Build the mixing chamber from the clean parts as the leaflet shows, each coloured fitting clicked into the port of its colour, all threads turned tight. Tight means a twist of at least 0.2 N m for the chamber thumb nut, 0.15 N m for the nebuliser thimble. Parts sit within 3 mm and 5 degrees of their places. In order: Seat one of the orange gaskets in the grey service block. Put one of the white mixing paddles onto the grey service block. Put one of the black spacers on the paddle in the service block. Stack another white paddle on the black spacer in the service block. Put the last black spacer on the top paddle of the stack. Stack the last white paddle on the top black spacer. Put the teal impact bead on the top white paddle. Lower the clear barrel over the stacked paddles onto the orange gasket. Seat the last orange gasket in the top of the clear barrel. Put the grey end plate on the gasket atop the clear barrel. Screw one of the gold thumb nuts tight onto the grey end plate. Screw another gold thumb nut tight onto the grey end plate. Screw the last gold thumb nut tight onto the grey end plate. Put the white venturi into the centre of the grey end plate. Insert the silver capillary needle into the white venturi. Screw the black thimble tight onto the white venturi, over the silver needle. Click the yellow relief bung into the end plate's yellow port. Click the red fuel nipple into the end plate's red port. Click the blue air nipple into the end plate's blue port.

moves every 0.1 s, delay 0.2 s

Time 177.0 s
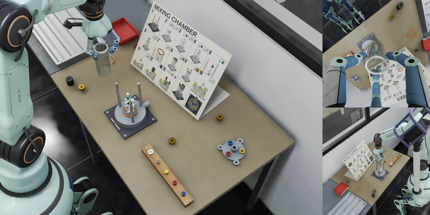C554 R450724477500600500546500589051t500467646i529517646m471517647e414632403

R526526485
R514531492500500499500
R505529496
R501524498
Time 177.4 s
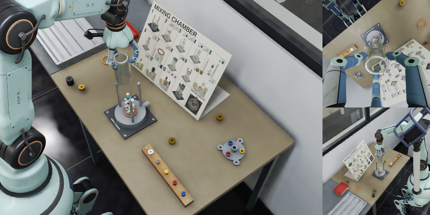C554 R466729468499600500546500589051t500467646i529517646m471517647e417632404

R500513500
R500504500
hold
hold
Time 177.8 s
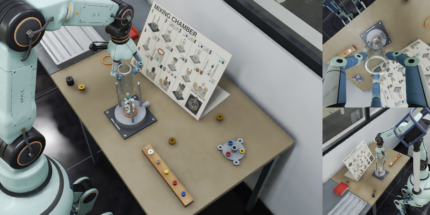C554 R467739467500600500546500589051t500467646i529517646m471517647e419634407

R500508500
R500516500
R500521500
R500524499
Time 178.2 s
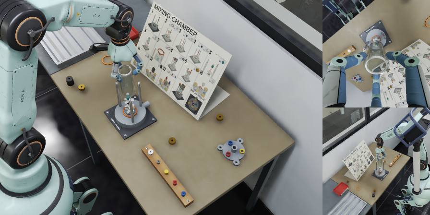C554 R467742467500600500546500589051t500467646i529517646m471517647e420634408

R500525500
R500526500
R500526500
R500526499
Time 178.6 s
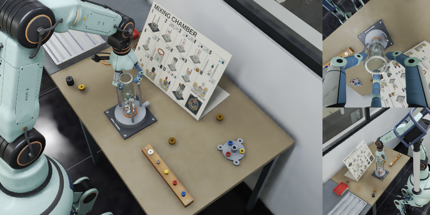C554 R467753467500600500546500589051t500467646i529517646m471517647e423636412

R500525499
R501523500
R500518500
R500512500
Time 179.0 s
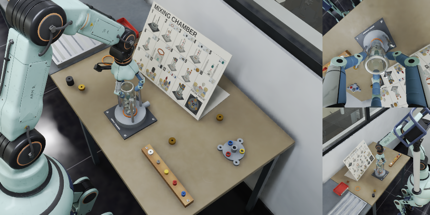C554 R467764467500600500546500589051t500467646i529517646m471517647e428640417

R500509500
R500509500
hold
R500501500
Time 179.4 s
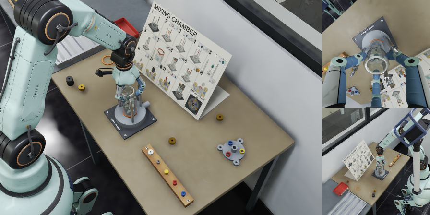C554 R467770467500600500546500589051t500467646i529517646m471517647e431642421

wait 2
Rt500506499i493495498m507495498
Rt500499500i499500500m501500500
Rt500498500i502501500m498501500
R500501500t500496500i503502500m497502500
Rt500492500i507504500m492504500
Ri507504500m493504500
Ri504503500m495503500
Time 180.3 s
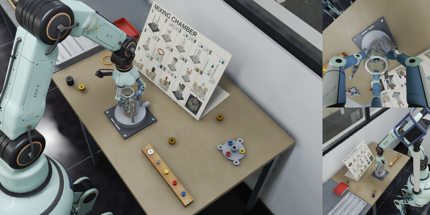C554 R467771467500600500546500589056t500464647i531518647m469518647e432643421

hold
R500495500
R500485500
R500472501
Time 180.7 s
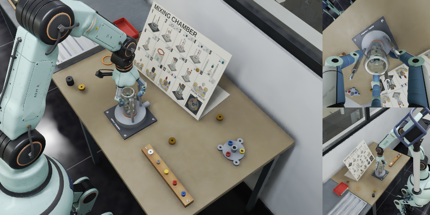C554 R467771467500600500546500589070t500457647i537522647m463521647e432643421

R499460501
R497459508500502500500t500501500i499499500m501499500
R493467520500503500500
R487484535499505501500
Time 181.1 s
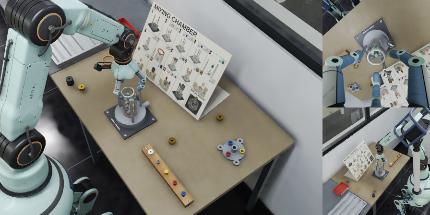C554 R467760467500600500546499589070t500457647i537522647m463522647e427638416

R483501549499506501500
R480515557500507500500
R480523557501507500500
R480527555501508500500
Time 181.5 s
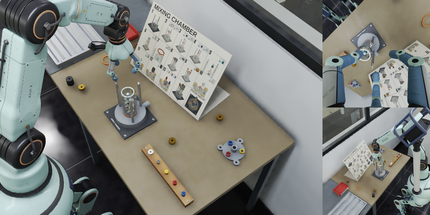C554 R462751481500600500552500585068t500458647i536521647m463521647e425639420

R481530553501508500500
R481534554501508500500
R481536553501509500500
R481537551501508500500
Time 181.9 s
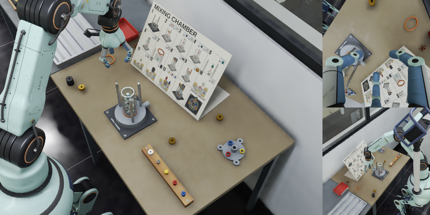C554 R453762505500600499562500579068t500458647i536521647m463521647e427650438

R482539551501508500500
R483540549501508500500
R484542546501507500500
R487539537502505500500
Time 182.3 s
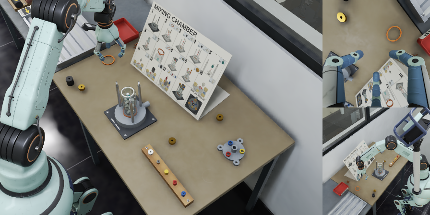C554 R445778528500600499571501570068t500458647i536521647m463521647e426668457

R492532524502503500500
R496521512502502500500
R499509505
hold
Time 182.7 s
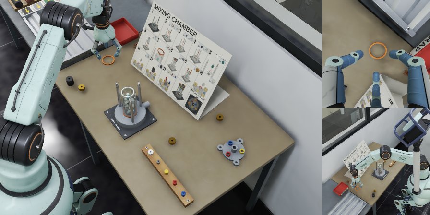C554 R439794544500600499577501564068t500458647i536521647m463521647e424688470

hold
hold
R500508498
R500516497
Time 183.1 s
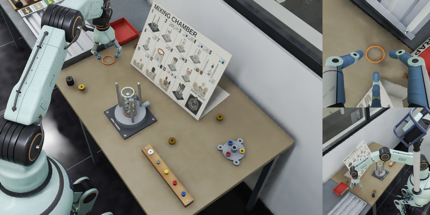C554 R438796545500600500577500564068t500458647i536521647m463521647e423690471

R500519498
R500516500t500505500i496497500m504498500
R500510500
Rt500505500i496497500m504498500
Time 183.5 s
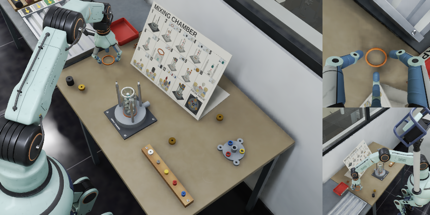C554 R438802545500600500577500564068t500458647i536521647m464521647e424693472

R500501500t500505500i495498500m504498500
Rt500505500i495498500m504497500
R500500500t500505500i495498500m504497500
Rt500505500i496497500m504497500
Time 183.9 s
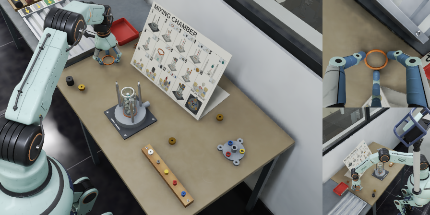C554 R438804544500600500577500564056t500465647i531518647m468519647e424695472

Rt500501500i499499500m501500500
Rt500504498i495496498m505497498
Rt500506498i492495497m508496497
hold
Rt500505499
Rt500504499i494496498m506497499
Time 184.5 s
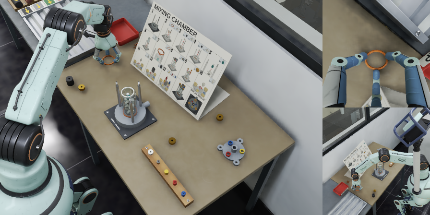C554 R438804545500600500577500564048t500469646i528516646m471516646e424694472

R500501500t500504499i493496498m507496498
R500495499i492495498m508496498
R500486498t500505498i491495497m509495497
R502473494500498500500
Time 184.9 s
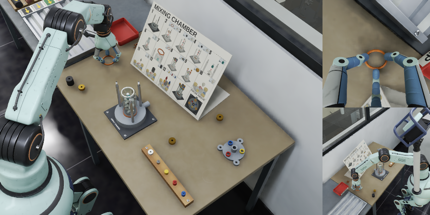C554 R438804544500600500577500564042t500472645i525514646m473514645e424694472

R505463487499496500500
R509456476499495500500
R512455466500494500500
R514457459500493500500
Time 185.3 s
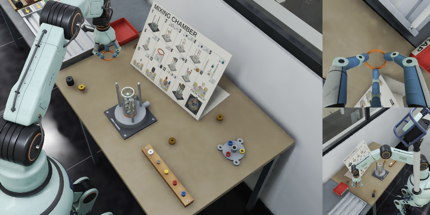C554 R440791540500600500575500567042t500472645i525514646m473514645e424685468

R515459456499493500500
R517463453499493500500
R517467453499493500500
R518469452499493500500
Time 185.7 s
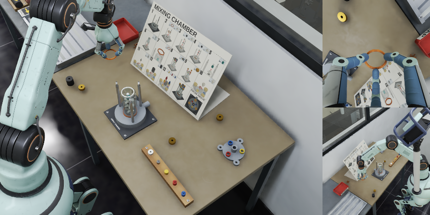C554 R446772523501600501567499574042t500472645i525514646m473514645e426664454

R518471450498492500500
R519473448498492501500
R519476448499493501500
R519480447499493500500
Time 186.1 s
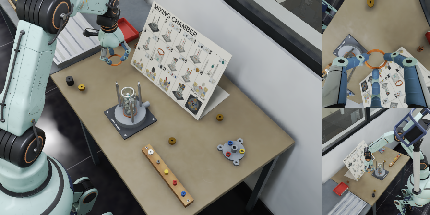C554 R454759501501600501558499581042t500472645i525514646m473514645e427649436

R520483446499493500500
R519491448499494500500
R516501456499496500500
R511510470499497500500
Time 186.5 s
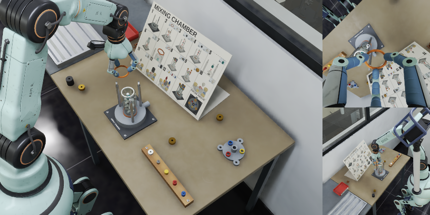C554 R463751478500600501550499587042t500472645i525514646m473514645e425639419

R506515486
R502512496
hold
hold
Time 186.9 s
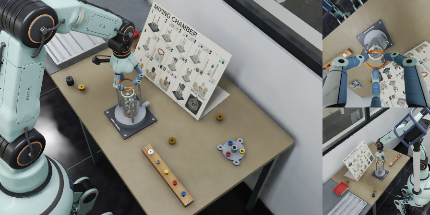C554 R467755467500600501546500589042t500472645i525514646m473514645e425637413

hold
R501509500
R501518501
R501519501
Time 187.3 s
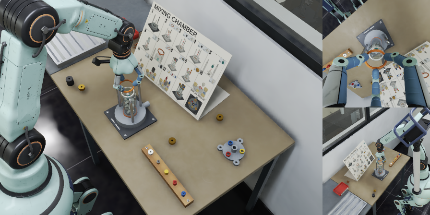C554 R467756467500600500546500589042t500472645i525514646m473514645e425637414

R500515500
R500512499
R500508500
R500504500
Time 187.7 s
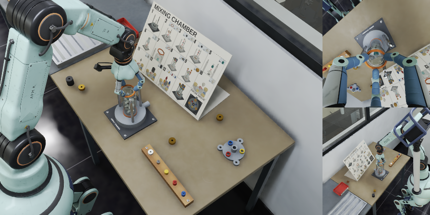C554 R467764467500600500546500589042t500472645i525514646m473514645e428640418

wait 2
Rt500504499i493496498m508497498
Rt500498500i499500499m502501499
Rt500492501i506504501m496504501
Rt500489501i509505501m493506501
Rt500489501i510506501m492506501
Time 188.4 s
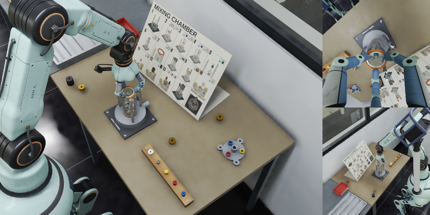C554 R467765467500600500546500589042t500471645i525514646m473514645e429640418

Rt500494501i506503501
Rt500499500i502501500m498501500
hold
Rt500501500
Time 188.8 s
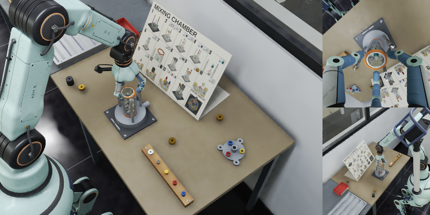C554 R467765467500600500546500589063t500461646i534519647m466520646e429640419

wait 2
R500491500
R501482500t500506500i495497500m505497500
R505476498500498500500t500512500i490494500m510494500
R512476495500497500500t500512500i490494500m510494500
R528485489499495500500t500501500i498499500m501499500
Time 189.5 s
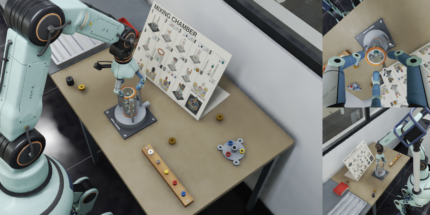C554 R468760467500600500546500589057t500464647i532518647m468518646e427639417

R543496482499493500500t500504499i494497498m506497499
R552506478500491500500t500503500i497498500m504498500
R554511477500489499500t500504499i496498499m504498499
R556515476500488499500t500506498i493496498m506496498
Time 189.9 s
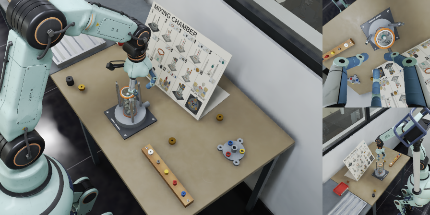C554 R482755461500600500538500593040t500472646i524514646m475514646e429639414

R555518476500488499500t500501500i499500500m501499500
R555520476500488499500t500503500i496498499m504498499
R554520477499488499500t500498501i501500501m499501501
R554522477499488499500t500498501i502501501m498501501
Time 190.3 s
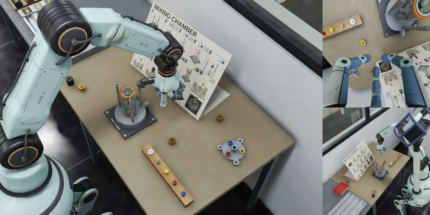C554 R506762450500600500521500598030t500477645i519511645m480511645e443646415

R554524477500487499500
R553524478500487499500
R553525478500488499500
R553527478500489499500
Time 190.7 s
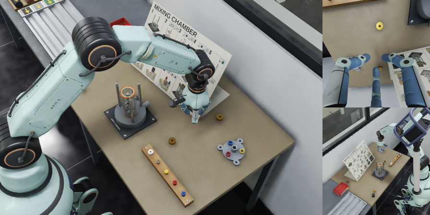C554 R529771440499600500502500600033t500475646i521512646m479512646e459659415

R551528479500489499500
R549529480500490498500
R545530481500491498500
R533527486500493499500
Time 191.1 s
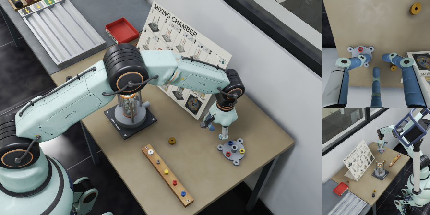C554 R552783430499600500484500599034t500475647i521512646m478512646e475678412

R521523492500495499500
R510513497
hold
hold
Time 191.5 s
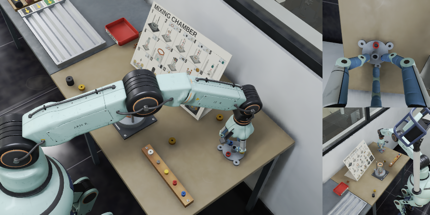C554 R564793425499600500475500597034t500475647i521512646m478512646e485699409

hold
R500508500
R499516500
R499518500
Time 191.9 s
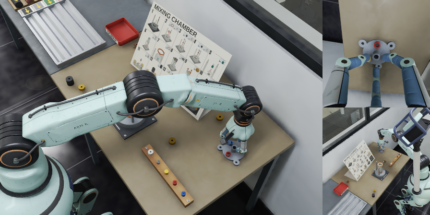C554 R565794425500600500475500597034t500475647i521512646m478512646e485700408

R500515500t500505500i497498500m504498500
R500509500
R500504501t500505500i496498500
Rt500505500i496498500m504498500
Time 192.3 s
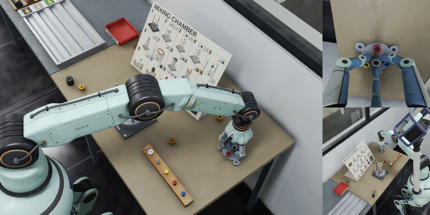C554 R565801425500600500475500597030t500477647i520511646m480512646e486704409

Rt500505500i496498500
Rt500505500i496498500m504498500
Rt500505500i496498500m504498500
Rt500503499i497499499m503498499
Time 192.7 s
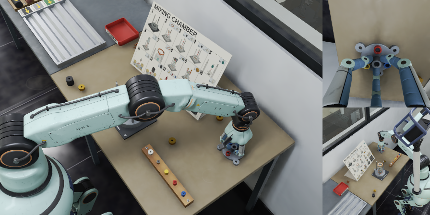C554 R565801425500600500475500597020t500483647i516509646m484510646e486704409

Rt500508496i490494495m510494495
Rt500513493i484490490m516490490
Rt500515491i482489488m518489488
R500499500t500514492
R500493500500501500500i483490490
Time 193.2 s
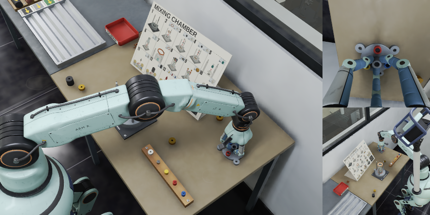C554 R565801425500600500475500597016t500485646i514508646m485509646e486704409

R497484501500503500500i483491490m517490490
R488474505500510500500
R477468509500517500500
R468465513500522500500
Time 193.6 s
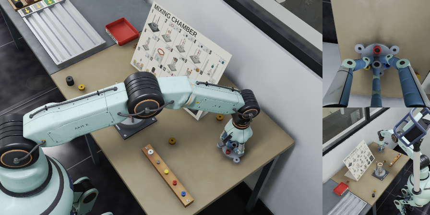C554 R564797425500600500479500598016t500485646i514508646m486509646e485701409

R463467516500525500500
R459469518500527500500
R458471518500528501500
R456472519500531501500
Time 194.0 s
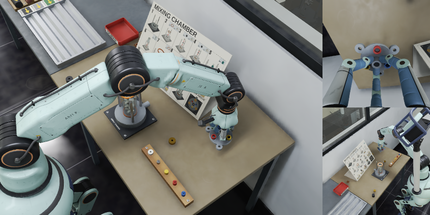C554 R549782432502600500514500599016t500485646i514508646m486509646e476680412

R456473519500532501500
R455474519501532501500
R454476520501533501500
R455478520500533501500
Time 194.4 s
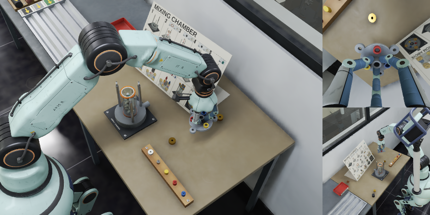C554 R530770440502600500557499582016t500485646i514508646m486509646e463662414

R454478520500533501500
R454479520500533501500
R453479520500533501500
R453481520500532501500m517489490
